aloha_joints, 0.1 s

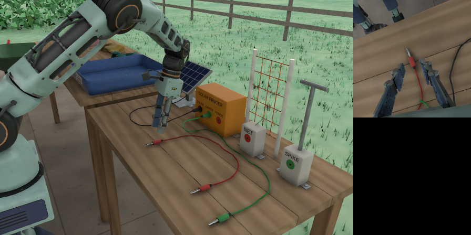R joints 11 48 41 85 -23 71 -141, 502 157 937, -26 3 -97, 9 100 1, 42. Torso joints 361. Base. Camera 90 -678 1415, 45 78 -44, 86 -50 0
[0.192, 0.833, 0.717, 1.488, -0.402, 1.239, -2.468, 0.30, 0.361, 0.000, 0.000, 0.000]

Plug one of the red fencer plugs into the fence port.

[0.190, 0.838, 0.712, 1.516, -0.413, 1.209, -2.467, 0.30, 0.361, 0.000, 0.000, 0.000]
